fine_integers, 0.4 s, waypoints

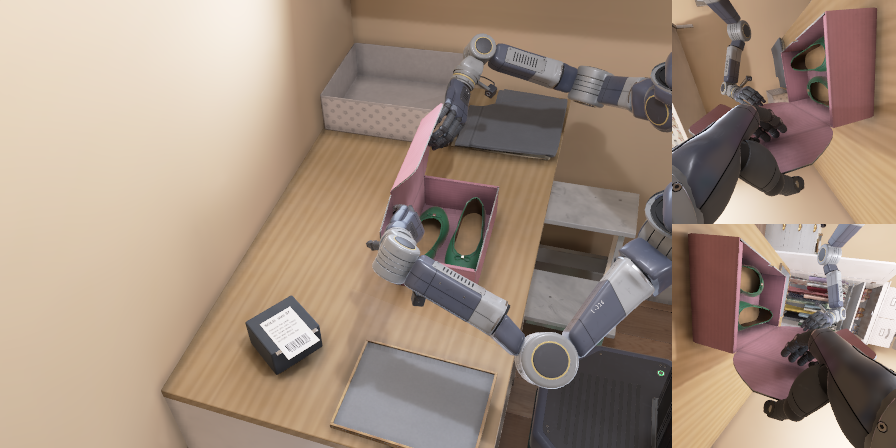R 603 -180 997, 70 42 -58, -52 85 0, 67, tips 15 6 124, 21 88 126, 4 88 125, -13 89 122, -27 88 110. L 610 174 994, 69 -44 -58, 54 84 0, 67, tips 15 -6 125, 21 -88 125, 4 -88 126, -13 -89 122, -27 -88 110. Base. Camera 288 1150 2009, 30 -66 -69, -94 -33 -9
60350,-17991,99728,-5957,21180,3025,6710,1511,579,12427,2071,8810,12562,432,8770,12545,-1259,8909,12189,-2712,8784,10958,61020,17429,99412,6198,21150,-3191,6748,1457,-577,12479,2097,-8812,12495,438,-8838,12550,-1258,-8889,12163,-2675,-8773,10957,0,0,0

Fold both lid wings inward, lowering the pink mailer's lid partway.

59940,-17314,99789,-4755,21441,2398,6747,1526,575,12424,2067,8828,12561,434,8787,12547,-1263,8890,12189,-2800,9086,10904,60614,16722,99389,4998,21417,-2563,6744,1462,-587,12481,2092,-8817,12492,441,-8855,12552,-1255,-8895,12160,-2705,-9050,10848,-11,4,0
